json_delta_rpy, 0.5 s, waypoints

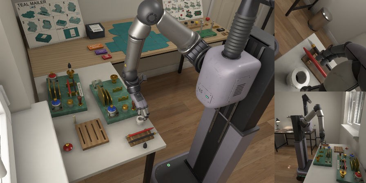R 312 -159 73, 0 0 -100, -12 99 0, 52, tips 12 7 104, 20 72 105, 5 72 105, -8 34 55. Base. Camera 686 493 854, -35 -67 -65, -90 42 6

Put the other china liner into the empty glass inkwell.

{"arm": {"position": {"x": -0.4, "y": 0.2, "z": -6.7}, "rotation": {"roll": 0.0, "pitch": -0.2, "yaw": 0.6}, "thumb": {"thumb_x": 0.1, "thumb_y": -0.4, "thumb_z": 0.0}, "index": {"index_x": -0.1, "index_y": 0.0, "index_z": -0.4}, "middle": {"middle_x": 0.0, "middle_y": 0.2, "middle_z": 0.0}, "ring": {"ring_x": 0.0, "ring_y": 0.1, "ring_z": -0.2}}, "base": {"forward": -0.1, "left": -0.1, "turn_left": 0.0}}
